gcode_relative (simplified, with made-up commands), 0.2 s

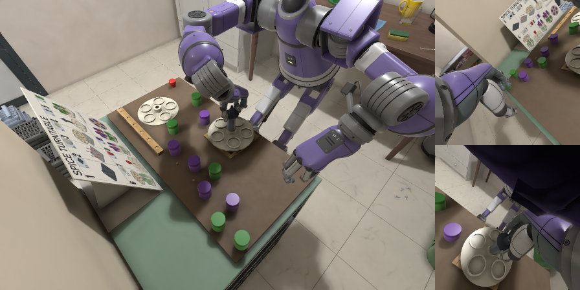R 453 60 140, -1 1 -100, -100 -9 1, 44, tips 15 15 125, 24 74 126, 7 74 126, -10 40 66. L 526 360 204, 0 0 -100, -92 38 0, 49, tips 15 -14 124, 24 -79 125, 6 -79 125, -10 -40 66. Base. Camera 845 431 652, -41 -47 -79, -73 68 -3

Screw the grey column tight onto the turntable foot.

T1 G91 G1 X0.1 Y0.6 Z-0.2 A-0.1 B-0.2 C-6.4 S26.6
T1 M100 (thumb) 0.7 14.9 -3.9
T1 M100 (index) -0.1 -5.6 -1.8
T1 M100 (middle) -1.1 -6.6 -2.8
T1 M100 (ring) 0.0 0.0 -3.1
T2 G91 G1 X0.0 Y0.0 Z0.0 A0.0 B0.0 C0.0 S49.1
